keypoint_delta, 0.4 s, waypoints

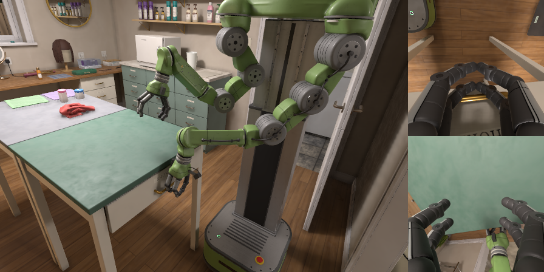R -213 360 905, -29 94 -17, 81 34 48, 80, tips 18 -48 146, 18 48 147, -18 48 146, -18 -48 147. L -91 626 724, -21 98 -7, -53 -17 -83, 0, tips 18 7 146, 18 -5 146, -18 -6 146, -18 7 145. Base. Camera 653, 2 45 89, 100 -5 0

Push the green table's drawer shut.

R499501500503501502496498498t500500500i500500500m500500500r500500500 L488499507501499500501499500t500498498i500503499m500505499r500498499
